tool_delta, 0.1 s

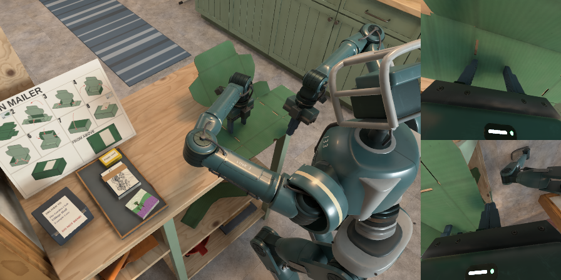R 273 877 754, -24 95 -20, 66 1 -75, 0. L 84 896 803, -1 100 1, 75 0 66, 58. Base. Camera 1761, -1 77 63, 100 2 0

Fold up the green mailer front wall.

R502499501500500500505 L500502507499500500499 B500500500
